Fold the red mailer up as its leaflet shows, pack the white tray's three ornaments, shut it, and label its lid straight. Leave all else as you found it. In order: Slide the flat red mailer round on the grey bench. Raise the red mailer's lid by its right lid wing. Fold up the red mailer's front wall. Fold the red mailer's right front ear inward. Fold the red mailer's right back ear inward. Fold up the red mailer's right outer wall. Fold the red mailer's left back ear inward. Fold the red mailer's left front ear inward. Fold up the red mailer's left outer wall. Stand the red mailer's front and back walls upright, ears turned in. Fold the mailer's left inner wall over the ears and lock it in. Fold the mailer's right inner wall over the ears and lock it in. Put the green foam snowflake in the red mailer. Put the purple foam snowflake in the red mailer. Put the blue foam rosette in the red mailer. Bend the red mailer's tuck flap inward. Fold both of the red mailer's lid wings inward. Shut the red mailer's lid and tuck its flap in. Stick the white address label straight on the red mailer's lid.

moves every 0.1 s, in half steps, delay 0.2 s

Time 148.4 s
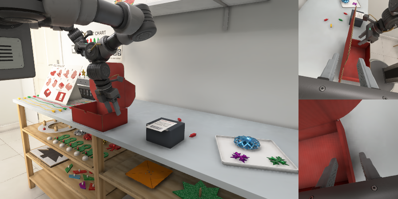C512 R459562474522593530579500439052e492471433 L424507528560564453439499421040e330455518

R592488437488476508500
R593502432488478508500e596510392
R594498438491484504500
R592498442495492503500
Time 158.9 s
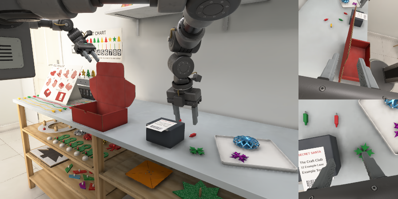C512 R536558423516596522584498445066e530465354 L424507528561564453439499421040e330455518

R523512475489468505500
R523516475489468505500
R523532475487466506500
R521548479487468506500
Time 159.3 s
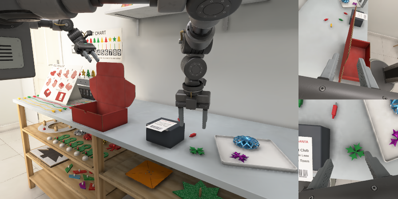C512 R541561418508598516594498467069e530465352 L423507528561564453439499421040e330455518

R512572488493480504500
R503586496498492501500e499536530
R499576498e499532530
R499552498e498524519
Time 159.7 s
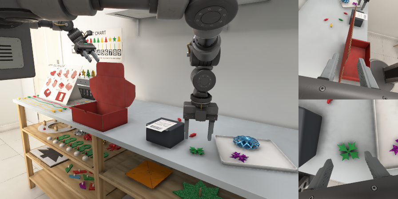C512 R544573415501599510599500485069e530469357 L424507528560564453439499421040e330455518

R498530501
R500516500
hold
hold
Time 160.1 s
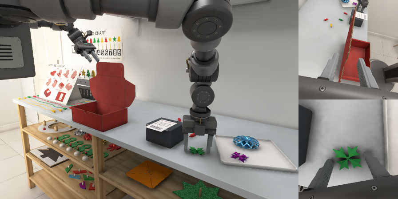C512 R544583415501599510599500486069e530474361 L424507528560564453439499421040e330454518

R500500500500500500496
hold
hold
R500498500500500500496
hold
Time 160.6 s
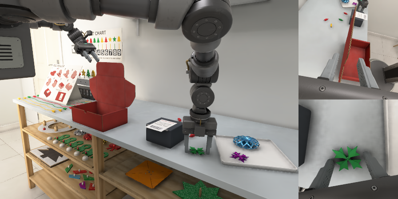C512 R544584415501599510599500485065e530475361 L424507528560564453439499421040e330454518

R498500501500500500496
hold
R500500500500500500496
hold
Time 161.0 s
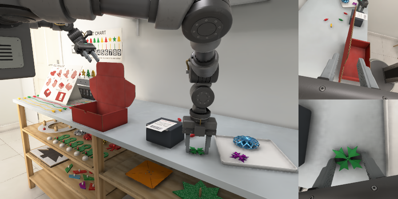C512 R544583415501599510599500486057e530475361 L424507528560564453439499421040e330454518

R499500498500500500496
hold
R500500500500500500496
R500500500500500500496
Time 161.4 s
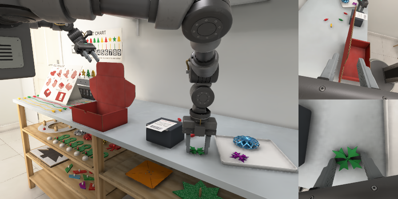C512 R544583415501599510599500486050e530475361 L424507528560564453439499421040e330454518

R500500500
R500500500500500500496
hold
R500500500500500500496
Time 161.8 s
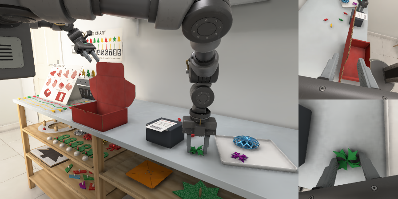C512 R544583415501599510599500486044e530475361 L424507528560564453439499421040e330454518

hold
R500502500499500498496
hold
R502502499500500500496
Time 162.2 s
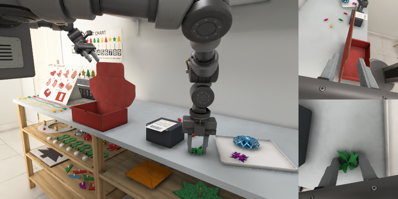C512 R544583415501599511599500486039e530475361 L423507528561564453439499421040e330454518

hold
hold
R501504497499500498496
hold
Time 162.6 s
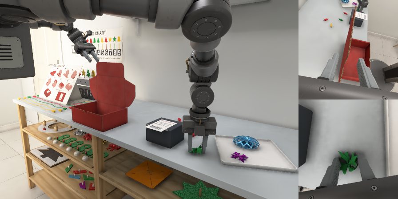C512 R544583415501599510599500486037e530475361 L423507528561564453439499421040e330454518

hold
R501500502500500500500
R500498500500500500497
hold
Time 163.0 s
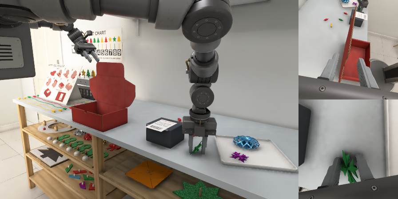C512 R544584414502599510599500486033e530475361 L424507528560564453439499421040e330454518

R500500500
R500498500
R500476500
R501444502
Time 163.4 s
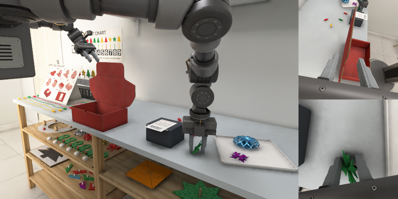C512 R544583414502599510599500486030e530475362 L424507528560564453439499421040e330454518

R496424502502502499503
R492418497504504500500
R484412495508510498500 L499500498
R476410492511514499500
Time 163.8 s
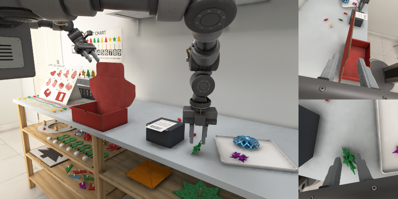C512 R544572415502599511599499485030e530470358 L424507528560564453439499421040e330454518

R480436492509512500500
hold
R498496501
hold
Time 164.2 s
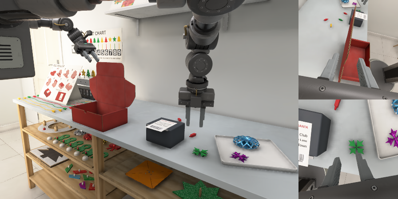C512 R540557413504598517597500478033e530464346 L424507528560564453439499421040e330455518

hold
hold
hold
hold
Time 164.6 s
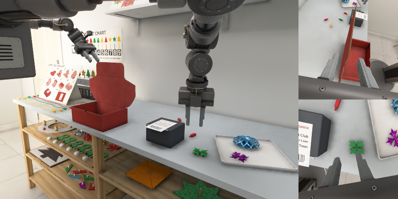C512 R540557413504598517597500477033e530464346 L424507528560564453439499421040e330455518

hold
L498498501
L496498500
hold
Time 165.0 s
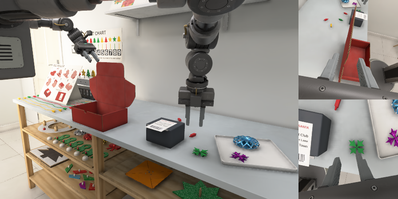C512 R540557413504598517597500477033e530464346 L424507528560564453439499421040e330455518

hold
hold
R513524498492508502534
R524548495486518503500
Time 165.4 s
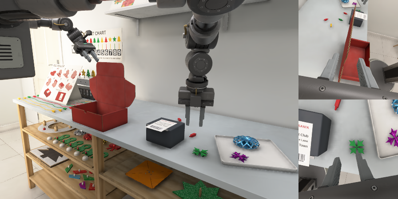C512 R540557413504598517597500477033e530464346 L423506528561564453439499421040e329454518

R530564494482522504500e502516564
R529568495485520505500e500518563
R520574495488512504500e497530553
R509576496494506501500
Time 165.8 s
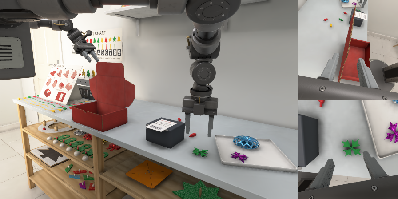C512 R545567412502600507594500466067e530466354 L423507528560564453439499421040e329454518

R503564496
R500546500
R500528500
R500516500
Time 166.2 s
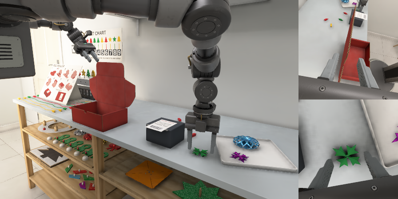C512 R547581412501600503592500462067e530473363 L423507528560564453439499421040e329454518

hold
hold
hold
R500504500500500500497
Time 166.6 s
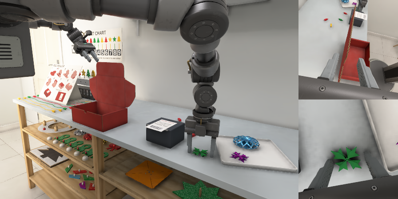C512 R547584412501600503592500462067e530476364 L423506528561564453439499421040e329454518

hold
hold
R500504500500500500497
hold
R502504499500500500497
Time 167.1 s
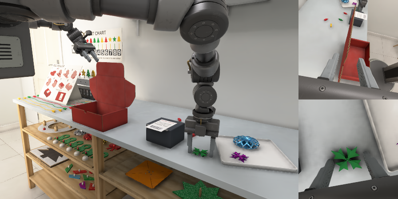C512 R546584412501600503592500462062e530476364 L423507528561564453439499421040e329454518

hold
R500504500500500500497
hold
R502504499500500500497
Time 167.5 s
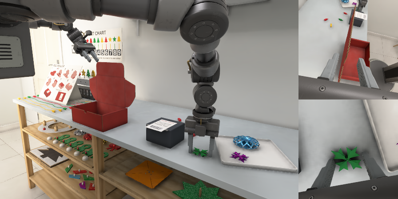C512 R547584412501600503592500462057e530476364 L423507528561564453439499421040e329454518

hold
R500504500502500499497
hold
hold
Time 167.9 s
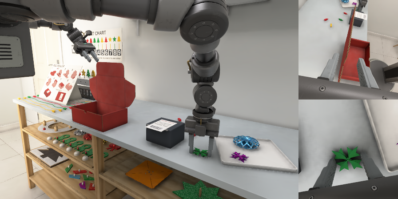C512 R547584412501600503592500462054e530476365 L423507528561564453439499421040e329454518

R500504500500500500496
R500504500500500500508
hold
hold
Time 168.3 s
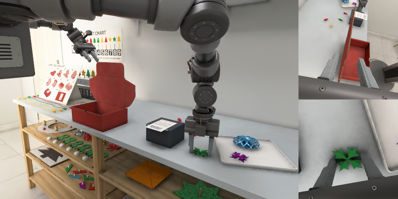C512 R546584412501600503592500461054e530476364 L423506528561564453439499421040e329454518

hold
hold
R500502500
R500500500
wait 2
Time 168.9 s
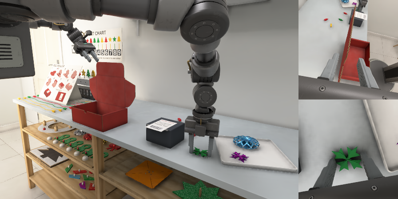C512 R546584412501600503592500462054e530476364 L423507528561564453439499421040e329454518

hold
hold
hold
R500500500500500500508
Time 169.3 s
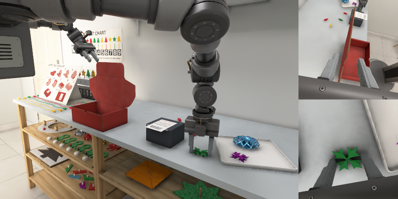C512 R546584412502600503592500462053e530476364 L423506528561564453439499421040e329454518

hold
hold
R500500500500500500508
hold
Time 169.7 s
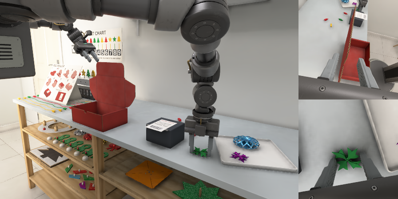C512 R546584412502600503592500462051e530475364 L423507528560564453439499421040e329454518

R500500500500500500508
hold
R500500500500500500508
R500498500
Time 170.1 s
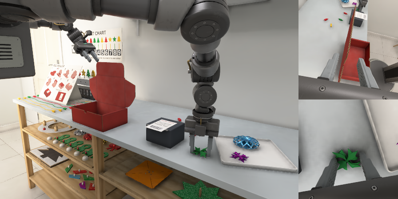C512 R546584412501600503592500462048e530475364 L423507528560564453439499421040e329454518

R500490500500500500508
R500478500
R500458500500500500508
R499438498
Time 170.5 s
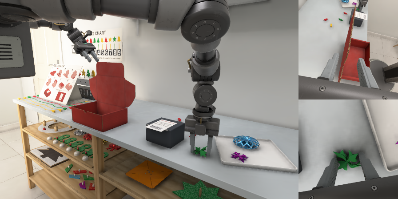C512 R547582412502600504592500462046e530475364 L423507528560564453439499421040e329454518

R495426498502498499508
R487422497504496498500
R479422495507492496497
R478424491509492496500
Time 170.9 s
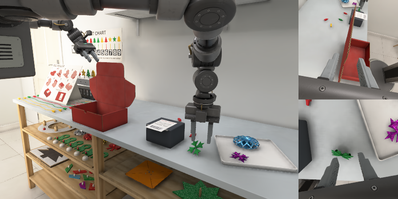C512 R546569411502600505593500462042e530469359 L423507528560564453439499421040e329454518

R483452493506494499500
hold
hold
R501502502
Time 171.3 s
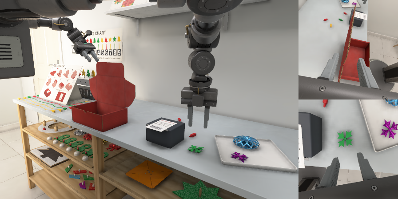C512 R542557410504599510594499467039e530464349 L423506528561564453439499421040e330454518

hold
hold
R500508504500484500540 L501498497
R502518513497468499540
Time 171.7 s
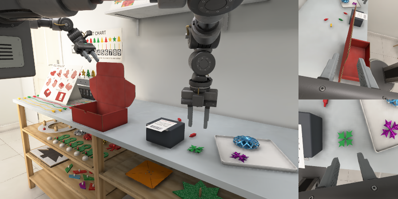C512 R542557410503599510594500467039e530464349 L423507528560564453439499421040e329454518

R503524516496460500540
R504524518496460500532
R503524516498460501500 L500500500
R503524514498462501500
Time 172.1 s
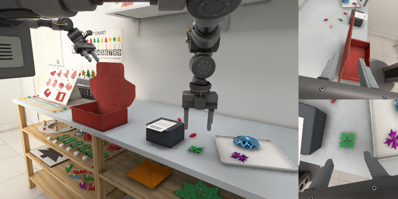C512 R543560412502600508599499485066e530464353 L423506528560564453439499421040e330454518

R503526514497462499500
R503532516497462499500
R502552513497468499500
R503570510498476501500
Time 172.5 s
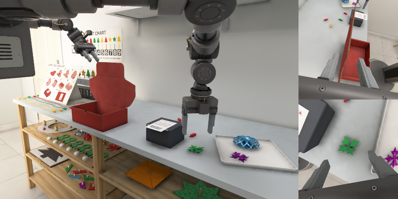C512 R544566416499600506599499517084e530466359 L423506528560564453439499421040e330454518

R502570504500486500500
R500558500
R499536498
R500518500
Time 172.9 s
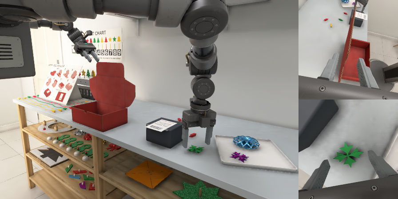C512 R544580418498600505595500531084e530473367 L424507528560564453439499421040e330454518

hold
hold
R500500500
hold
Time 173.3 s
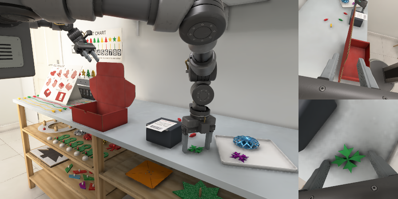C512 R544583418498600505595500531084e529476368 L423506528560564453439499421040e330454518

R499500498500500500497
R499500498500500500496
R500500500500500500497
hold
R500498500500500500497
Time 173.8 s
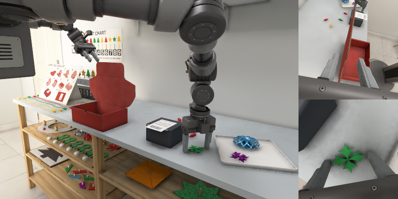C512 R544583418498600505595500531078e529476368 L423506528560564453439499421040e330454518

hold
R500500500500500500497
hold
R500500500500500500497
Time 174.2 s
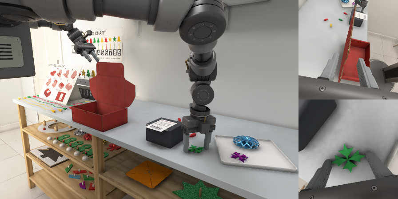C512 R544583418498600505595500531073e529476368 L423506528560564453439499421040e330454518

hold
hold
hold
R500504500
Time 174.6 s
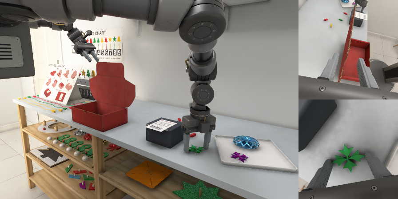C512 R544583418498600505595500531072e529475368 L423506528561564453439499421040e330454518

R500506500
hold
hold
hold
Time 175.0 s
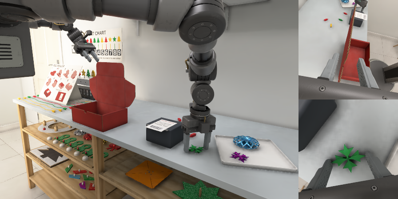C512 R544583418498600505595500531072e529476368 L423506528561564453439499421040e330454518

hold
hold
R499498498
R499488498e503488501
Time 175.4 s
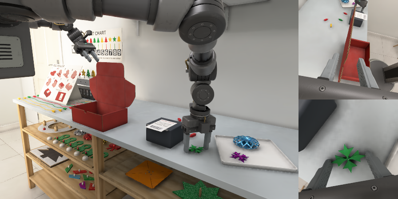C512 R544583418498600505595500531073e529476368 L423506528561564453439499421040e330454518

R500472500
R498462501500500500497
R499470498
hold
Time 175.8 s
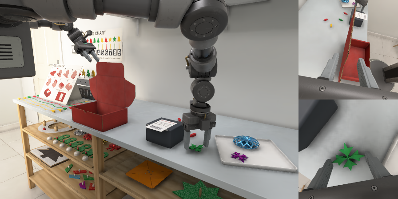C512 R544579418498600505595500531070e529473367 L424507528560564453439499421040e330454518

R500500500498500501497
hold
R500500500500500500497
hold
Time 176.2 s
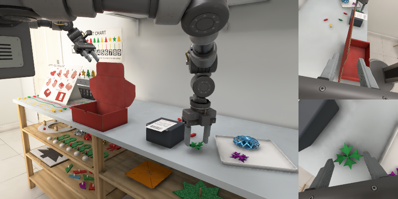C512 R544577418498600505595500531064e530471366 L423506528560564453439499421040e330454518

R500498500500500500497
hold
R500500500500500500497
R500494500
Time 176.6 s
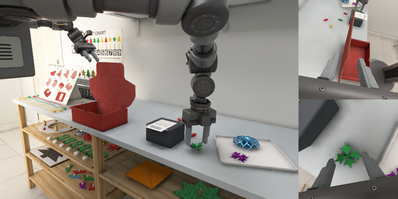C512 R544577418498600505595500531059e530471367 L423506528561564453439499421040e330454518

R500466500500500500497
R500434500
R498422501
R498448501
